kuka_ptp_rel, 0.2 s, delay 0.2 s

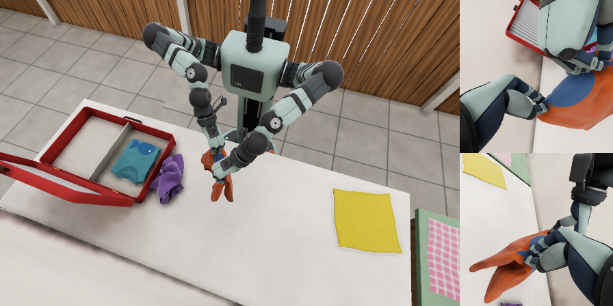R joints 135 19 70 98 47 -18 -47, 492 21 329, 2 -2 -100, 66 75 0, 1, tips 15 26 105, 18 40 105, 6 39 105, -10 38 102. L joints 141 18 37 83 15 -34 -50, 586 72 330, 3 -3 -100, -66 75 -4, 1, tips 13 -26 105, 18 -40 105, 7 -39 106, -11 -39 102. Torso joints 727. Base. Camera 880 219 1082, -45 -18 -87, -36 93 0

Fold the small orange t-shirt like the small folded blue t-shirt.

R: PTP_REL {A1 -0.83, A2 1.02, A3 0.88, A4 -2.15, A5 0.30, A6 -3.67, A7 -7.28}
R: GRIP(0.3)
L: PTP_REL {A1 2.55, A2 -0.42, A3 0.38, A4 3.17, A5 3.50, A6 4.08, A7 5.60}
L: GRIP(0.0)
